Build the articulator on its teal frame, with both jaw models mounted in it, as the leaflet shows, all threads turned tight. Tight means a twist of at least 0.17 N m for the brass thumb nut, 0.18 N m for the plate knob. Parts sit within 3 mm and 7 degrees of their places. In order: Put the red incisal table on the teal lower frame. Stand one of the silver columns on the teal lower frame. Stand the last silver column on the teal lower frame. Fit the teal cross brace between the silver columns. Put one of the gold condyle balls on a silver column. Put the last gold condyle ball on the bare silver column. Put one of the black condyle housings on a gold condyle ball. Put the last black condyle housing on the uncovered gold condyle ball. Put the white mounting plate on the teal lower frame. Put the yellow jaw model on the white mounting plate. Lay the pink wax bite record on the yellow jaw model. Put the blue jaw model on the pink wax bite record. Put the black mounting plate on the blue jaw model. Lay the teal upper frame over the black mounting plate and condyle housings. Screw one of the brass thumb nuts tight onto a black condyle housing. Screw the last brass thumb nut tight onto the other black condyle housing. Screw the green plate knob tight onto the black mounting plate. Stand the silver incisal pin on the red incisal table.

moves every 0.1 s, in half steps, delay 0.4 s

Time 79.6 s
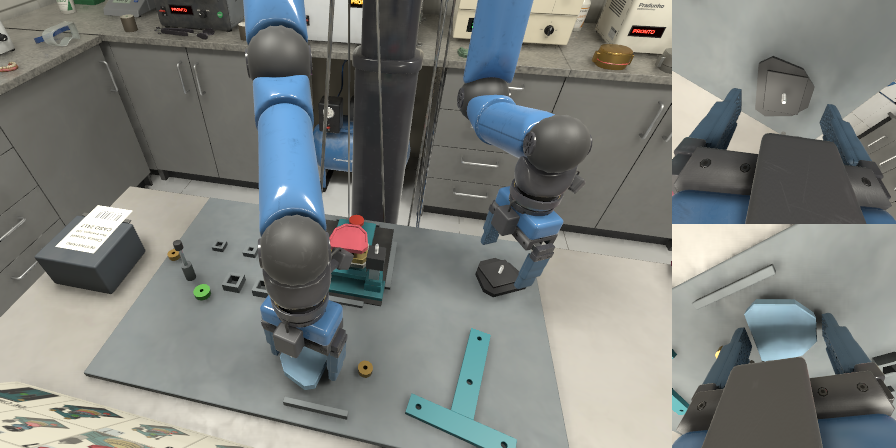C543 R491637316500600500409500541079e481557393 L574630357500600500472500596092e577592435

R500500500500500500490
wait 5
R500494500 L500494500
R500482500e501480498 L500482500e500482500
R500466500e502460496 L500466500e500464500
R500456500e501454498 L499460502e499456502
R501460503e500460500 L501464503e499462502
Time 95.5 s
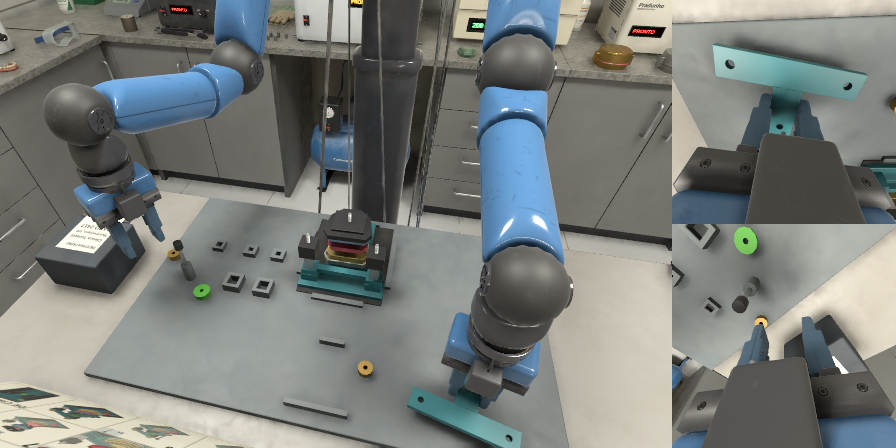C543 R422619357500600500433500426040e455574429 L547635303500600500409500542029e563556379

L502488513 B475500500
hold
hold
hold
L496514482
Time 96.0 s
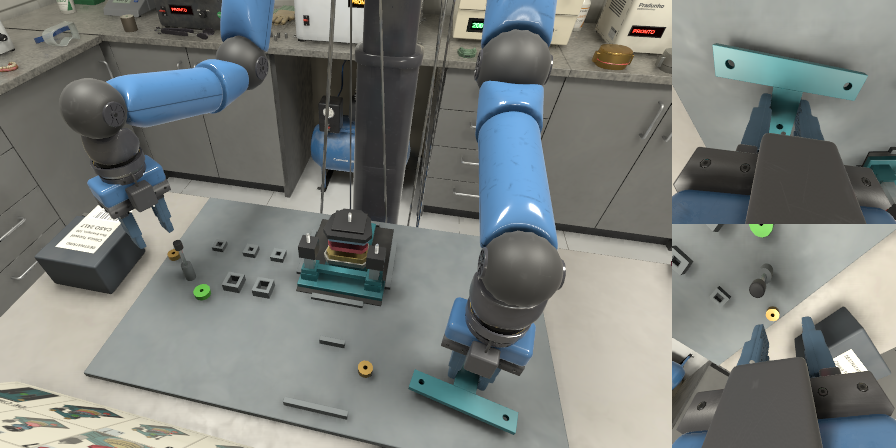C543 R424619366500600501433501426040e457574438 L549636312500600501409500542029e565556388

hold
hold
hold
hold
hold
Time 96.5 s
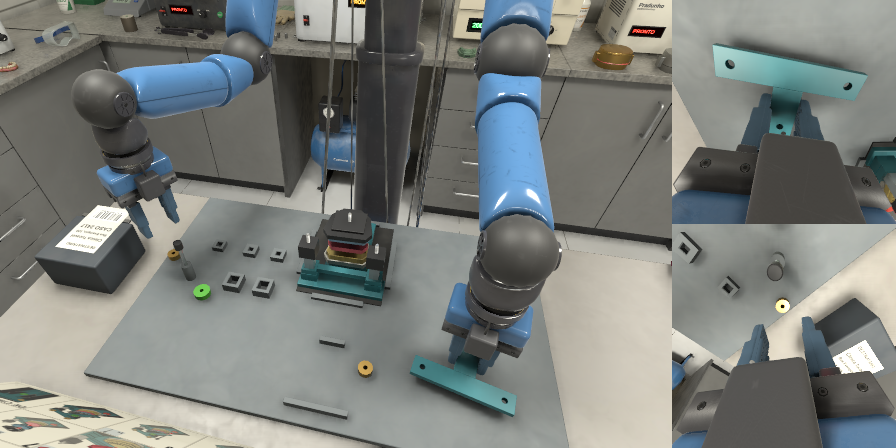C543 R425620368500600501433501426040e458574441 L549636314500600501409500542029e566556391

hold
R498518492 L492484502
R500532496 L484458521
R502546501 L468438549
R501554503 L452428570
